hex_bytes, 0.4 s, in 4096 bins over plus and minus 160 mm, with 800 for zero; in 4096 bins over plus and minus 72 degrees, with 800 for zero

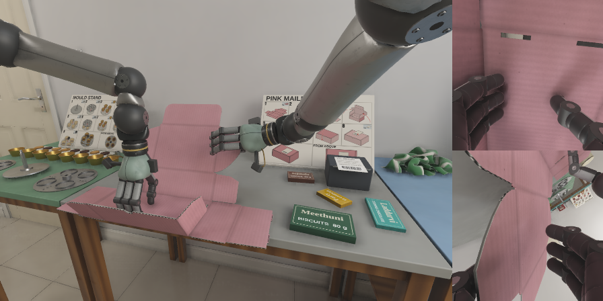R -20 197 640, -83 34 44, -55 -48 -69, 42, tips 0 -30 144, 23 30 146, 0 30 146, -23 30 147. L -228 320 524, -1 100 -3, 26 3 96, 54, tips 0 36 145, 23 -36 146, 0 -35 147, -23 -36 147. Base. Camera 1121, -1 31 95, 100 2 0

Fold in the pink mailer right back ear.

9125658B781B760AEFA608007DB8018008008008008008008008008008008008008008008008B280080C803800800800800800800800800800800800800
